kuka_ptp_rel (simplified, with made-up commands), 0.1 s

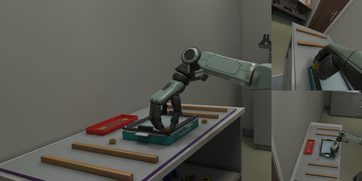R joints 29 13 92 30 -85 -55, 587 -159 79, -1 1 -100, 88 48 -1, 16, tips 19 38 148, 31 74 149, 8 73 149, -13 49 74. Torso joints 709. Base. Camera 451 879 370, 22 -96 -15, -97 -22 -6

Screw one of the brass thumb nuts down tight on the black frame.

PTP_REL {A1 -1.29, A2 -1.76, A3 2.29, A4 -4.07, A5 2.97, A6 7.96}
GRIP(0.9)
